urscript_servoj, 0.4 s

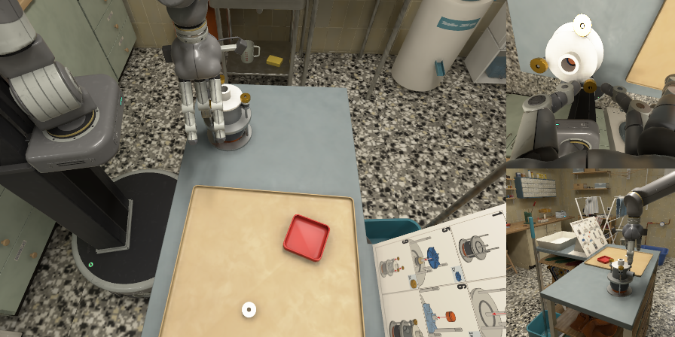R joints 66 -9 51 121 -14 76 53, 428 -67 1037, 0 0 -100, -4 -100 0, 36, tips 0 -30 176, 30 124 157, 0 29 178, -30 123 158. Torso joints 676. Camera 476 -603 1563, 6 53 -85, 99 -14 -2
servoj([1.1523, -0.1514, 0.8959, 2.1154, -0.2387, 1.3304, 0.9210])
rq_move(195)
set_thumb([0.000, -0.030, 0.176])
set_index([0.030, 0.124, 0.157])
set_middle([0.000, 0.029, 0.178])
set_ring([-0.030, 0.123, 0.158])
set_torso([0.676])

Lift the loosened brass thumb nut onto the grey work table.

servoj([1.1526, -0.1516, 0.8953, 2.1159, -0.2385, 1.3297, 0.9201])
rq_move(220)
set_thumb([0.000, -0.021, 0.176])
set_middle([0.000, 0.021, 0.178])
set_ring([-0.030, 0.125, 0.157])
